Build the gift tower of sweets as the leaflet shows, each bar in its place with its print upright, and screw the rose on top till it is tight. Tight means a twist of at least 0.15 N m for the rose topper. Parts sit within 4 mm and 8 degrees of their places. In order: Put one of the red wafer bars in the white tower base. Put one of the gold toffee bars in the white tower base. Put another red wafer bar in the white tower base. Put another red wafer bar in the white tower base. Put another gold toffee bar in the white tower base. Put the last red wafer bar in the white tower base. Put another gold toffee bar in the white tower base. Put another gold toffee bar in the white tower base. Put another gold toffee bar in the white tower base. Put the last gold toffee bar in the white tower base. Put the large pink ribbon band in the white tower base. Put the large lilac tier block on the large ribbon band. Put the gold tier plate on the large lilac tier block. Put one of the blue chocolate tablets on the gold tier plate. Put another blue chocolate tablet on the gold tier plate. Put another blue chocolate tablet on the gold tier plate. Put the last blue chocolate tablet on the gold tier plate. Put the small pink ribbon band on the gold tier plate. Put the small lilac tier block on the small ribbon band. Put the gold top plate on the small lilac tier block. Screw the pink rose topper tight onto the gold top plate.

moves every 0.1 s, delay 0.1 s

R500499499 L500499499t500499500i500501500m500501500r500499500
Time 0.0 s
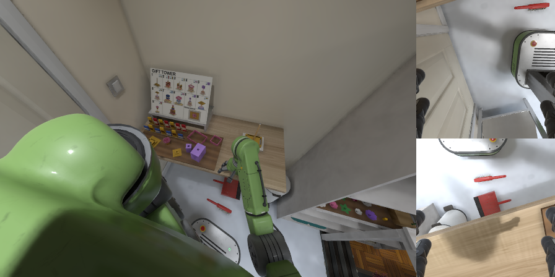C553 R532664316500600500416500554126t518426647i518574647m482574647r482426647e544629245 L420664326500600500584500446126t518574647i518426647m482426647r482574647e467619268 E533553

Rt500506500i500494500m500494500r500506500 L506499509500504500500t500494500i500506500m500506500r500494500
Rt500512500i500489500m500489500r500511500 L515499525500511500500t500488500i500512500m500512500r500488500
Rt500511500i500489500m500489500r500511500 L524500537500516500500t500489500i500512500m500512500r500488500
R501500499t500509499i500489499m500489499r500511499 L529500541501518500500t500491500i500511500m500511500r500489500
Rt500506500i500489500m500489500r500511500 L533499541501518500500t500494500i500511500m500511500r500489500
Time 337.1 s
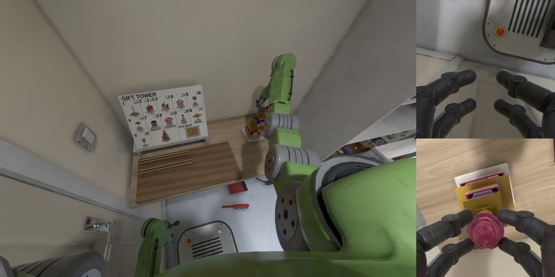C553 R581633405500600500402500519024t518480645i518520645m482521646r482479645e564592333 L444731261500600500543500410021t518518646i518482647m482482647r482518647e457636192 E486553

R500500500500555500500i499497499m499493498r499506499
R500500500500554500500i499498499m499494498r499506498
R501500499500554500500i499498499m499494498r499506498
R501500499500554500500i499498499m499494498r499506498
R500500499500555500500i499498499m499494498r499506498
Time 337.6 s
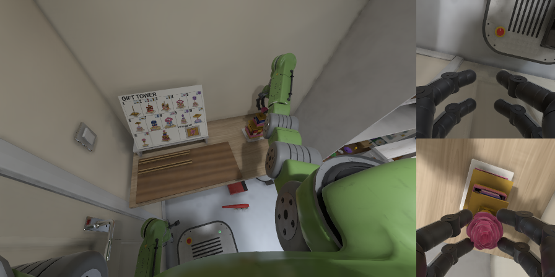C553 R581634405500600500454500589025t518479645i518520645m482521645r482478645e564592333 L444731261500600500543500410021t518518646i518482647m482482647r482518647e457636192 E486553

R500500499500554500500i499498500m499494499r499506499
R501500499500554500500i499498500m499494499r499506499
R501499499501554500500i499498500m499494499r499506499
R500500498501554500500i499498499m499494498r499507498
R500500498500554500500i499498499m499494498r499507498
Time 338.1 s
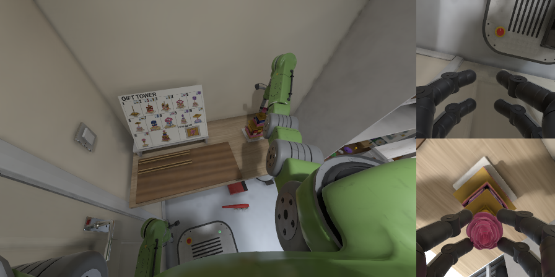C553 R581634405500600500559500580025t518479645i518520645m482521646r482478646e564593333 L444731261500600500543500410021t518518646i518482647m482482647r482518647e457636192 E486553

R500500499500542500500i499498499m499494498r499507498
R500500498500520500500i499498499m499494498r499506498
R500499498500505500500i499498500m499494498r499506498
Ri499498500m499494499r499506499
Ri499498500m499494498r499506499
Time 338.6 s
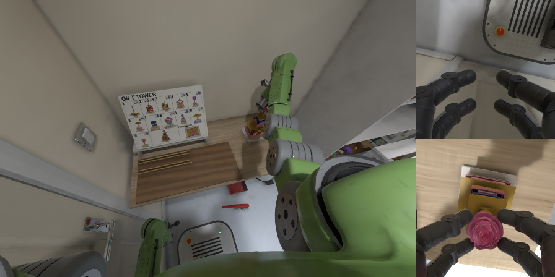C553 R581634405500600500590500543025t518479645i518520645m482521645r482478645e564593333 L444731261500600500543500410021t518518646i518482647m482482647r482518647e457636192 E486553

Rt500501500i499499500m499497500r499503500
Rt500501500i500500499m500500499r500501500
R500498498t500499500i500501500m500501500r500499500
Rt500498500i500502500m500502500r500499500
R500498499500497500500t500497500i500503500m500502500r500498500
R499497498500492500500t500497500i500504500m500503500r500497500
R499497498501479500500t500493501i500506501m500506501r500494500
R499498498501462500500t500492501i500506501m500506501r500494500
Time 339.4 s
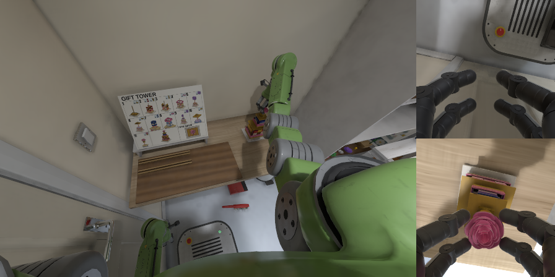C553 R581633405500600500586500552032t519475646i518524645m482524646r482474646e564593333 L444731260500600500543500410021t518518646i518482647m482482647r482518647e457636192 E486553

R499499498500451500500t500494500i500505501
R499499498500448500500t500498500i500504501m500503500r500498500
R499499499500447500500m500502500
R499498499500447500500t500501500
R499498498500447500500
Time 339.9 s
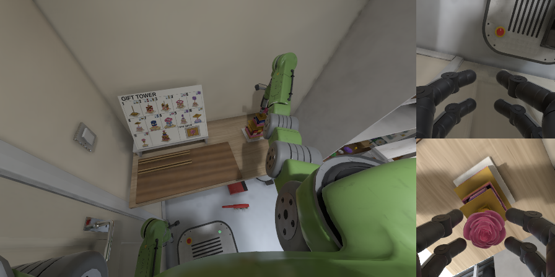C553 R581633405500600500520500598045t519469646i518530646m482530646r482469646e564592333 L444731261500600500543500410021t518518646i518482647m482482647r482518647e457636192 E486553

R499499498500448500500
R499499498500448500500
R499499498500447500500
R499499498500447500500
R500498499501447500500e500501501 Le500500502
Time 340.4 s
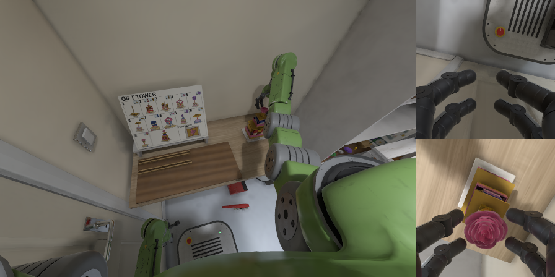C553 R581633405499600500423500563045t519469646i518530647m482530646r482469646e563591333 L444731261500600500543500410021t518518646i518482647m482482647r482518647e457636192 E486553

R499499499501448500500
R499499498500448500500
R499499498500447499500
R500498498500447500500
R499499498500447500500
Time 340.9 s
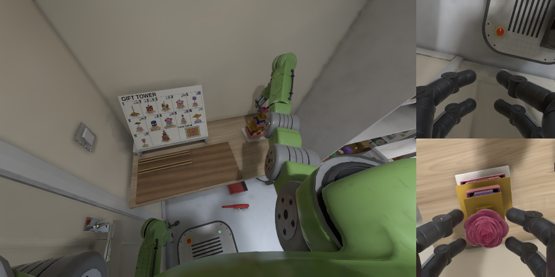C553 R581633405500600500402500480045t519469646i518530647m482530646r482469646e563591332 L444731260500600500543500410021t518518646i518482647m482482647r482518647e457636192 E486553

R499499498500447500500
R499499499500448500500
R499498499501447500500
R499499498501447500500
R499499498500448500500
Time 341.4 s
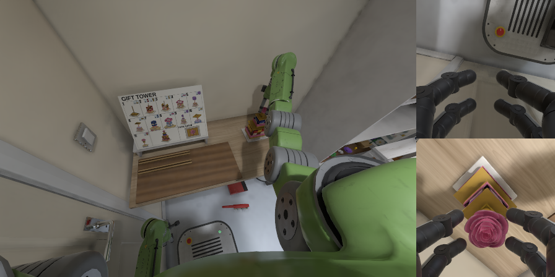C553 R581633405500600500463500407045t519469646i518530647m482530646r482469646e563588332 L444731261500600500543500410021t518518646i518482647m482482647r482518647e457636192 E486553

R499498498500447500500
R499498498501448500500
R500499499501447500500
R500499499500447500500
R499499498500448500500
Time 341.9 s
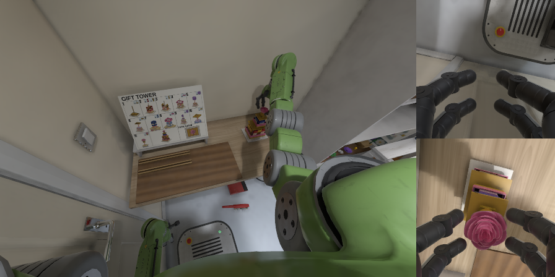C553 R581633405500600500565500424045t519469646i518530647m482530646r482469646e563584331 L444731261500600500543500410021t518518646i518482647m482482647r482518647e457636192 E486553

R499499498500448500500
R499499498500447500500
R499498499501447500500
R499498499501460500500
R500498499500480500500
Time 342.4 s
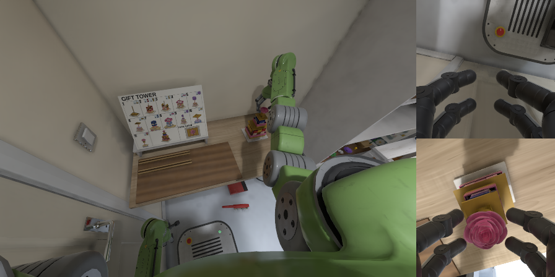C553 R581633405500600500599500511045t519469646i518530647m482530646r482469646e563580330 L444731261500600500543500410021t518518646i518482647m482482647r482518647e457636192 E486553

hold
hold
R499500498
hold
hold
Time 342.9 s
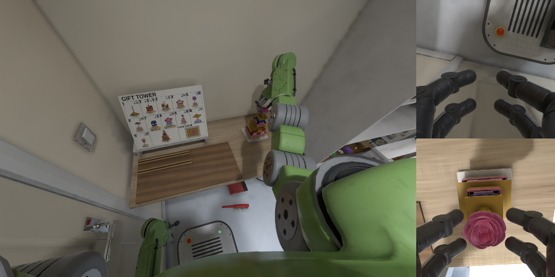C553 R581633405500600500598500520045t519469646i518530647m482530646r482469646e563579330 L444731261500600500543500410021t518518646i518482647m482482647r482518647e457636192 E486553

hold
R499498498
R498498498
R498498498
hold
hold
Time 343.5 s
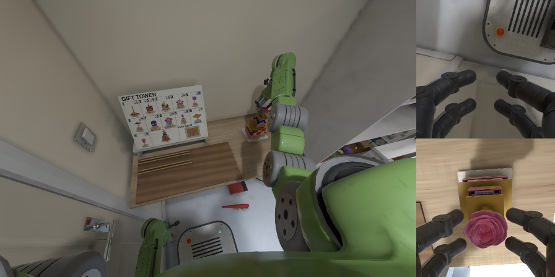C553 R581633405500600500598500520045t519469646i518530647m482530646r482469646e563579330 L444731261500600500543500410021t518518646i518482647m482482647r482518647e457636192 E486553

R499499498
Rt500502500i500497500m500498500r500502500
Rt500508500i500492500m500492500r500507500
Rt500511500i500488500m500488500r500511500
Rt500511500i500489500m500489500r500511500
Rt500500499i500497499m500498499r500501500
Rt500503498i500493497m500493497r500504498
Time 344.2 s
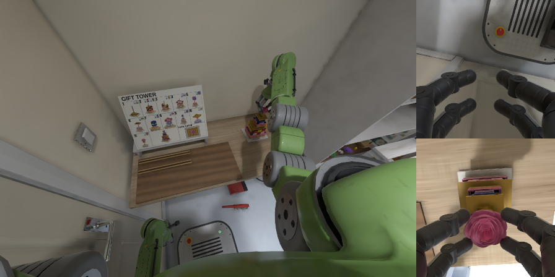C553 R581633405500600500598500520032t519476647i518524648m482524647r482477647e563579330 L444731261500600500543500410021t518518646i518482647m482482647r482518647e457636192 E486553

Rt500505497i500490496m500491496r500506497
R499500498
R498501498500504500500t500504499i500493498m500494498r500504499
R498501498500522500500t500503500i500495499m500496500r500502500
R498501498500542500500t500503499m500496499
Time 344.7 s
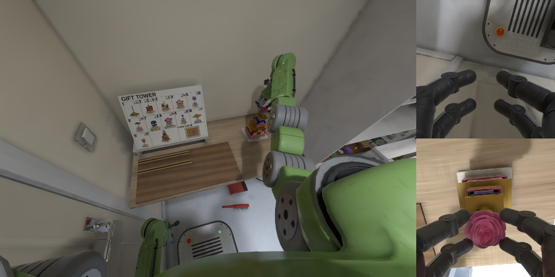C553 R581633405500600500600500507030t519477646i518523646m482523646r482477645e562580330 L444731261500600500543500410021t518518646i518482647m482482647r482518647e457636192 E486553

R499501499500552500500i500494498m500494498r500503499
R499501499500554500500t500504499i500492498m500493498r500504499
R499500498500555500500r500505499
R499500498500555500500t500505499
R499500499500554500500
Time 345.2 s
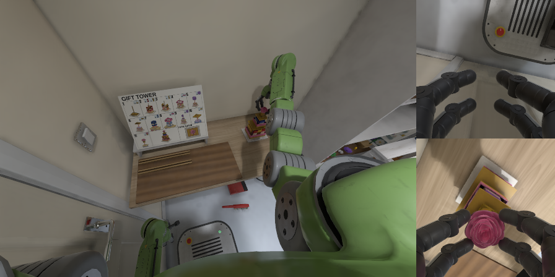C553 R581633405500600500560500420029t519477646i518522646m482522645r482478645e563585331 L444731261500600500543500410021t518518646i518482647m482482647r482518647e457636192 E486553

R499500499500554500500m500495499
R499500498500554500500i500494498
R499500498499554500500
R499500499499553500500
R499500499500553500500
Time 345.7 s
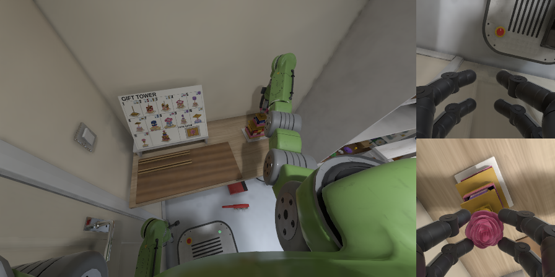C553 R581633405500600500464500407028t519477646i518522646m482521646r482478646e563589332 L444731261500600500543500410021t518518646i518482647m482482647r482518647e457636192 E486553

R499500498500553500500
R499500498500554500500
R499500498500554500500
R499500498500554500500
R499500498499554500500
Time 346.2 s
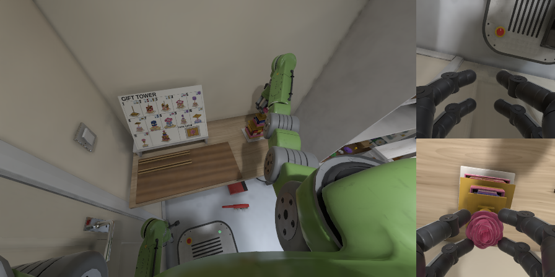C553 R581634405500600500402500480028t519477646i518521645m482521646r482478646e563592332 L444731261500600500543500410021t518518646i518482647m482482647r482518647e457636192 E486553

R499499498499554500500
R499500498500554500500
R499499498501553500500
R499499497500553500500
R499500497500554501500
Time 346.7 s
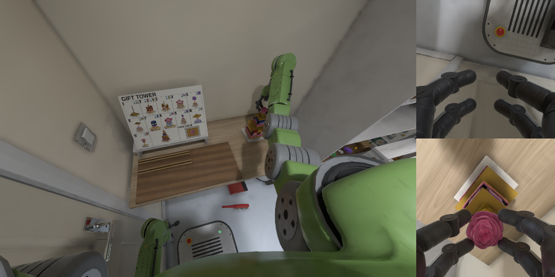C553 R581634405500600500430500572027t519478646i518521645m482521646r482479645e563593333 L444731260500600500543500410021t518518646i518482647m482482647r482518647e457636192 E486553

R499499498500554500500i500495499
R498499498500554500500
R498499498500553500500r500504499
R498499498500554500500
R498499498500554500500
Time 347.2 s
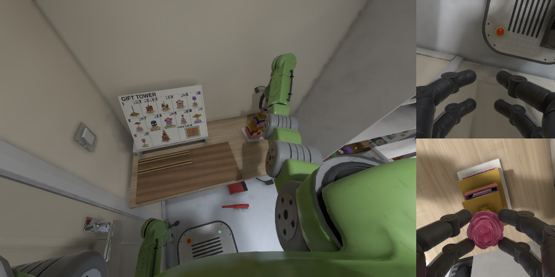C553 R581634405500600500524500597027t519479646i518521646m482522646r482479645e563593333 L444731261500600500543500410021t518518646i518482647m482482647r482518647e457636192 E486553

R498499498501554500500m500495499
R498499498501553500500
R498499498500550500500r500503499
R499499499500531500500m500494498
R499499499500511500500
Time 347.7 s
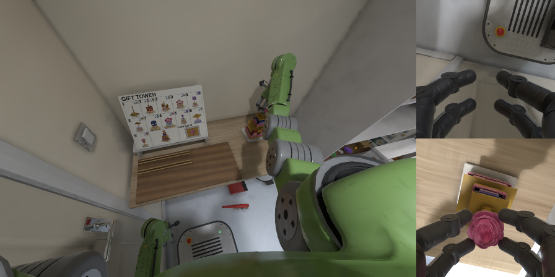C553 R581634405500600500589500545026t519479646i518521646m482522646r482480645e563594333 L444731261500600500543500410021t518518646i518482647m482482647r482518647e457636192 E486553

hold
Rt500502499i500497499m500497499r500502499
Rt500501500i500499500m500499500r500500499
Rt500501500r500501500
R498498498t500499500i500501500m500501500r500500501
Rt500499500i500501500m500501500r500499500
R499498499500499500500t500498500i500502500m500502500r500498500
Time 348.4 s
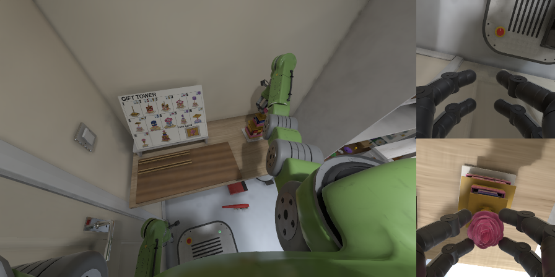C553 R580634405500600500590500543029t519478646i518523646m482523646r482479646e563594333 L444731261500600500543500410021t518518646i518482647m482482647r482518647e457636192 E486553

R499498499500494500500t500497500i500502500m500502500r500497500
R499498498500486500500t500495500i500505500m500505500r500494500
R499498498500470500500t500495500i500505500m500506500r500494500
R499499498501456500500t500495501r500495501
R500499498501449500500i500503501r500497501
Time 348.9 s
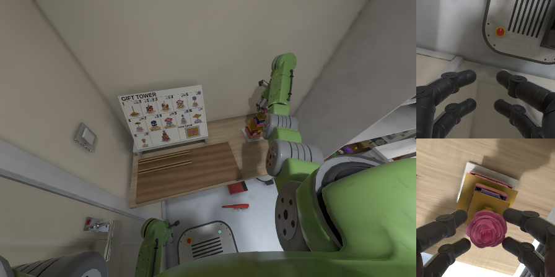C553 R580633405500600500571500570040t519472646i518528646m482529646r482472646e563594333 L444731261500600500543500410021t518518646i518482647m482482647r482518647e457636192 E486553

R500498499500447500500m500501501r500498501
R499498499500447500500i500501500
R499499498500448500500r500499500
R499499498500448500500
R500498498500447500500
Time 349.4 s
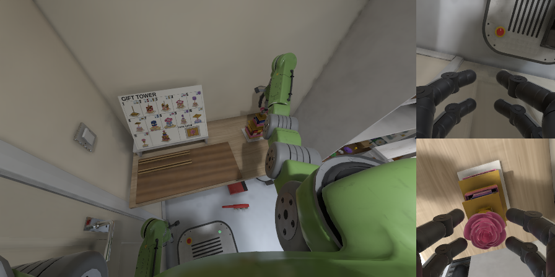C553 R580633405500600500481500598044t519470647i518530646m482531647r482470647e563592333 L444731261500600500543500410021t518518646i518482647m482482647r482518647e457636192 E486553

R500499498500447500500
R499499498500447500500
R499499499500448500500e499501501 Le500500500
R499499499501448500500
R499498499501447500500
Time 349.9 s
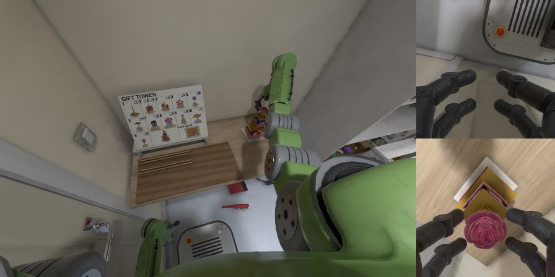C553 R581633405499600500408500538044t519470647i518530646m482530647r482470646e563592333 L444731261500600500543500410021t518518646i518482647m482482647r482518647e457636192 E486553

R499499498500447500500
R499499498500448500500
R499498498500448499500
R499498498500447499500
R499499498500447500500
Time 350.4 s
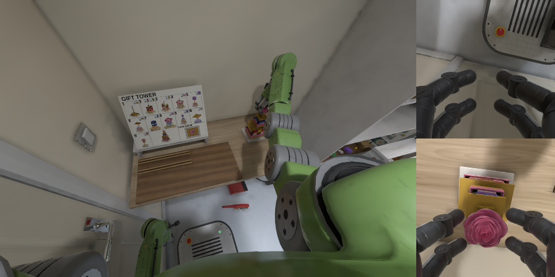C553 R580633405500600499417500444044t519470647i518530646m482530647r482470646e563590332 L444731261500600500543500410021t518518646i518482647m482482647r482518647e457636192 E486553

R499499499500447500500
R500499499501448500500
R499499498501447500500
R499498498500447500500
R499499498500447500500
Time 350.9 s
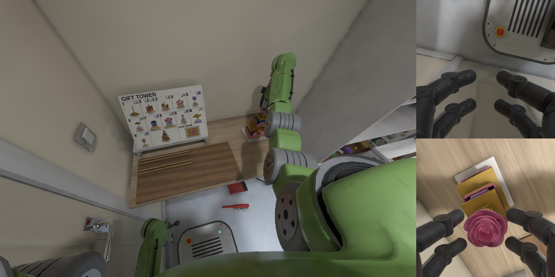C553 R580633405500600500502500400044t519470647i518530646m482530647r482470646e563588331 L444731261500600500543500410021t518518646i518482647m482482647r482518647e457636192 E486553

R499498499500448500500
R499499498500448500500
R499499498500447500500
R500499498500447500500
R500498499501447500500
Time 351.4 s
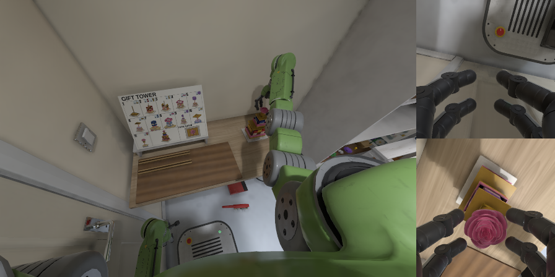C553 R580633404500600499585499447044t519470647i518530646m482530647r482470646e563584331 L444731261500600500543500410021t518518646i518482647m482482647r482518647e457636192 E486553

R499498499501448500500
R499499498500451500500
R499499498500469500500
hold
R500499499500499500500
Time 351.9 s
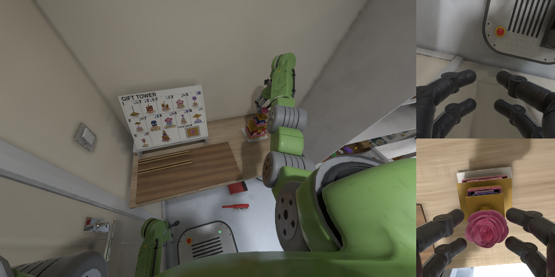C553 R580633405500600500598500520044t519470647i518530646m482530647r482470646e563581330 L444731261500600500543500410021t518518646i518482647m482482647r482518647e457636192 E486553

hold
hold
R499499498t500503500i500498500m500497500r500503500
Rt500509500i500492500m500491500r500508500
Rt500512500i500488500m500487500r500512500
Rt500507500i500492500m500492500r500508500
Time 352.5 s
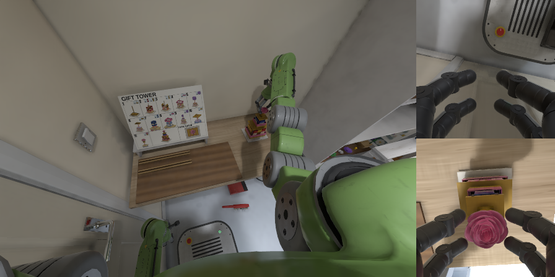C553 R581633405500600500598500520035t519475647i518527647m482526647r482474647e563581330 L444731261500600500543500410021t518518646i518482647m482482647r482518647e457636192 E486553

Rt500502499i500496499m500496498r500503499
Rt500503498i500494497m500495497r500504498
hold
R499500499
R499501498500504500500i500495499
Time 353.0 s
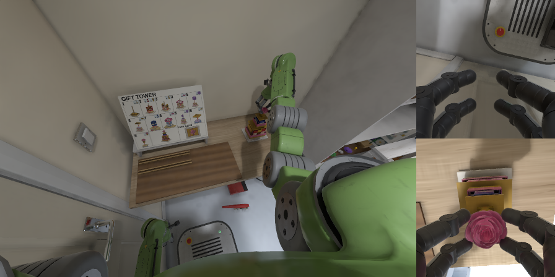C553 R581633405500600500598500520032t519477646i518525646m482523646r482476646e563581330 L444731261500600500543500410021t518518646i518482647m482482647r482518647e457636192 E486553

R499501498500522500500
R499501499500542500500r500503499
R499500499500552500500t500503499i500494499m500495499r500504499
R499500498500554500500t500504498i500493498m500494498r500505498
R499500498500554500500t500505498i500493498m500493498r500506498
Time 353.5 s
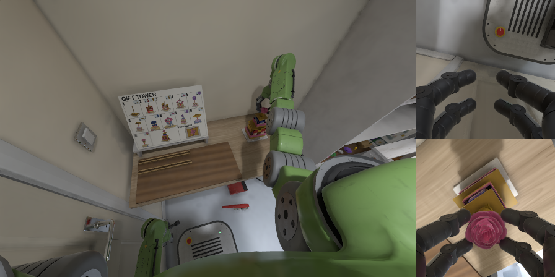C553 R581634405500600500591500459031t519477646i518524646m482523646r482477646e563583331 L444731261500600500543500410021t518518646i518482647m482482647r482518647e457636192 E486553

R499500499500554500500
R499500499500554500500
R499499498500554500500
R499499498500553500500
R499500499500553500500m500495499
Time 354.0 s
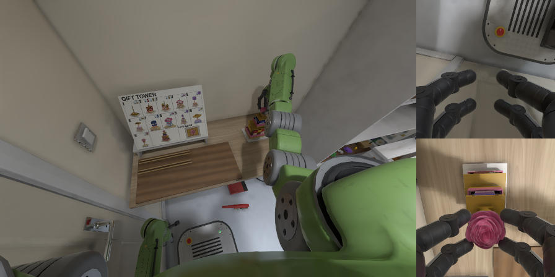C553 R581634405500600500504500400030t519477646i518523645m482522646r482478645e563588331 L444731261500600500543500410021t518518646i518482647m482482647r482518647e457636192 E486553

R499499498500554500500
R499499498500554500500
R499499498499554500500
R499499498500553500500
R499499498500553500500
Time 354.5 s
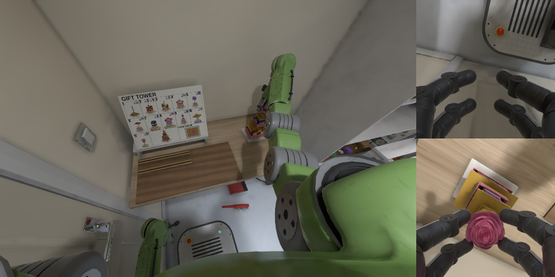C553 R580634405500600500418500443029t519477646i518523645m482521646r482478645e563591332 L444731260500600500543500410021t518518646i518482647m482482647r482518647e457636192 E486553

R499499498500554500500
R499499498500554500500
R499499498500554500500i500496499
R499499498500554500500
R499499498500553500500
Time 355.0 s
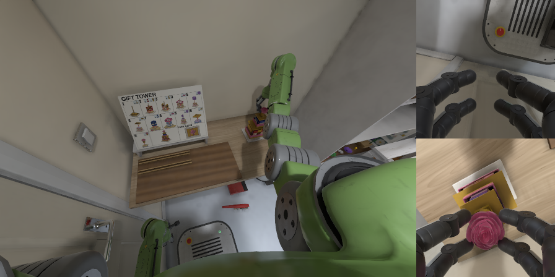C553 R581634405500600500408500539028t519478645i518522645m482521646r482478645e563592332 L444731260500600500543500410021t518518646i518482647m482482647r482518647e457636192 E486553

R499499498500553500500
R499499498500554500500
R498499498500554500500
R498499498500554500500
R499499498500554500500
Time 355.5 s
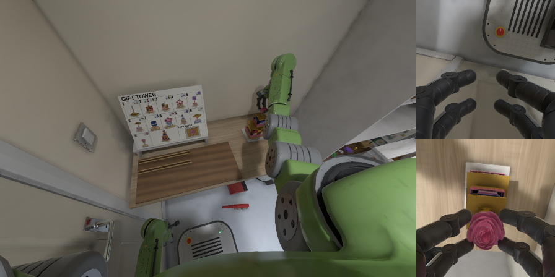C553 R580634405500600500484500599028t519478645i518522645m482521646r482478645e563593333 L444731261500600500543500410021t518518646i518482647m482482647r482518647e457636192 E486553

R499499498501554500500
R498499498501553500500i500495499
R498499498500553500500
R499499498500554500500
R499499499500550500500m500495499
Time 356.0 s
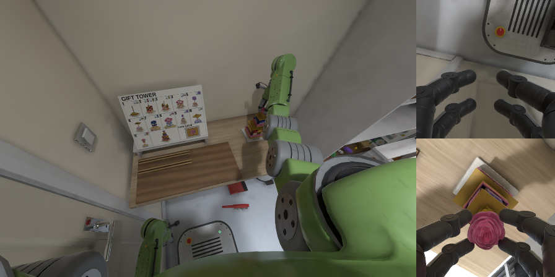C553 R581634405500600500568500574027t519479645i518522645m482522646r482479645e563594333 L444731261500600500543500410021t518518646i518482647m482482647r482518647e457636192 E486553

R498498499500531500500
R499498498500512500500
Rt500501500i500497499m500496499r500502500
Ri500498499m500497499r500501500
Rt500501500i500499500m500498500r500501500
Rt500501500m500499500r500501500
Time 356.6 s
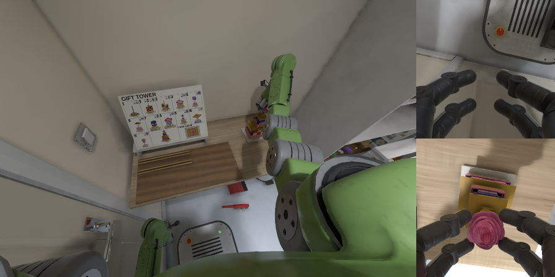C553 R581634405500600500590500543029t519478646i518523646m482522646r482478645e563594333 L444731261500600500543500410021t518518646i518482647m482482647r482518647e457636192 E486553

R498498498t500500499i500500501m500501500r500500499
Rt500499500i500501500m500501500r500499500
R499497499500499500500t500498500i500501500m500502500r500498500
R499497499500494500500t500497500i500502499m500502500r500497500
R499498498500486500500t500495500i500505500m500506500r500494500
R499499498500470500500t500494501m500507500r500494501
R499499498500455500500i500504501m500507500
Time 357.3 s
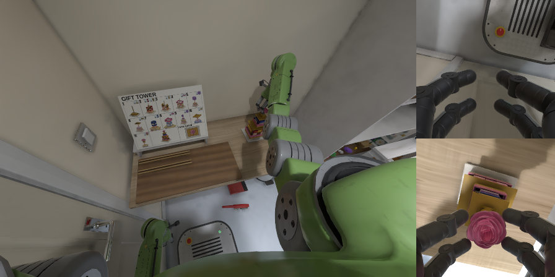C553 R580633405500600500577500563039t519473646i518528646m482528646r482473645e563593333 L444731261500600500543500410021t518518646i518482647m482482647r482518647e457636192 E486553

R500499499501449500500t500497501m500503500r500497501
R500499499501447500500
R499499498500448500500i500501500m500499500
R499499498500447500500
R499498498500447500500
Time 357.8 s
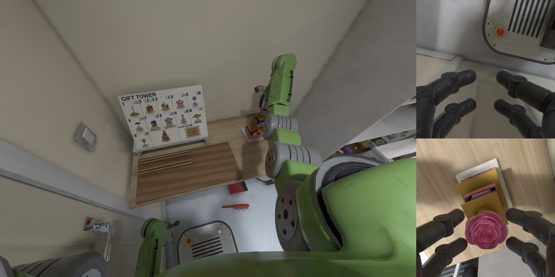C553 R580634405500600500501500600044t519470647i518530646m482531646r482470646e563593332 L444731261500600500543500410021t518518646i518482647m482482647r482518647e457636192 E486553

R500498498500447500500
R499499498500448500500
R499499498500448500500
R499498499500447500500
R499499499500447500500e500500501 Le500500500
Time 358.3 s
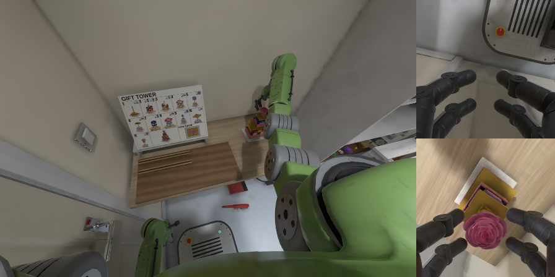C553 R580633405499600500412500547044t519470647i518530646m482531646r482470646e563591332 L444731261500600500543500410021t518518646i518482647m482482647r482518647e457636192 E486553

R499499498500447500500
R500499498501448500500
R499499498501448500500
R499498498500447499500
R499498498500447499500
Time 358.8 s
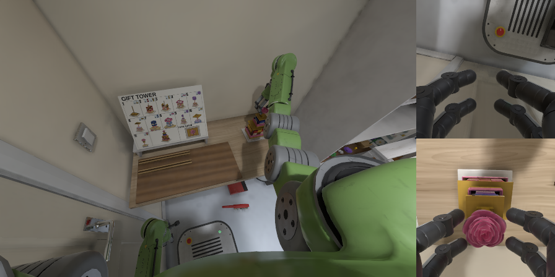C553 R580634405500600500412500453044t519470647i518530646m482531646r482470646e563591332 L444731261500600500543500410021t518518646i518482647m482482647r482518647e457636192 E486553

R499498499500447500500
R499499499500447500500
R499499499500447500500
R499499498500447500500
R500499498501448500500
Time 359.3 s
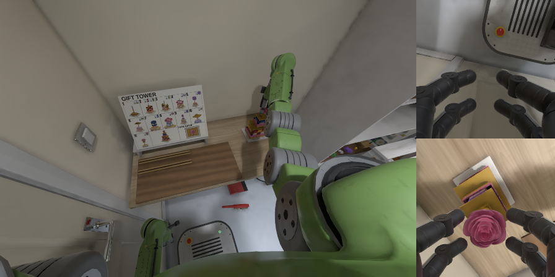C553 R580633405500600499492499400044t519470647i518530646m482531646r482470646e563588332 L444731261500600500543500410021t518518646i518482647m482482647r482518647e457636192 E486553

R500499498501448500500
R499498499500448500500
R499499499500448500500
R499499499500447500500
R499499498500447500500
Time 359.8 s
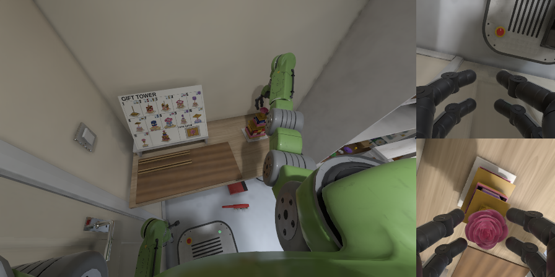C553 R581634405500600500579499438044t519470647i518530646m482531646r482470646e563584331 L444731261500600500543500410021t518518646i518482647m482482647r482518647e457636192 E486553

R499498498500447500500
R500498498501448500500
R499498498501451500500
R499499498500469500500
hold
